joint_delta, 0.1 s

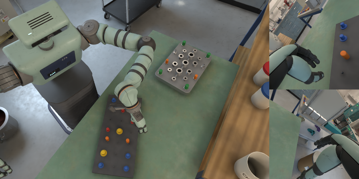R joints 155 95 -93 103 -123 116 -169, 508 -325 334, 0 0 -100, 98 -21 0, 81, tips 13 -10 103, 18 89 104, 3 90 105. L joints 105 52 -68 95 90 -94 93, 649 87 87, 0 1 -100, -100 6 0, 19, tips 13 -24 104, 20 -55 105, 5 -56 106. Torso joints 102. Base. Camera 845 -125 908, -37 35 -86, 68 74 1

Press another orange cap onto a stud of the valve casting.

Rt500500500 L507437502461487516477499t500500500i500501500m500500500 B500500500
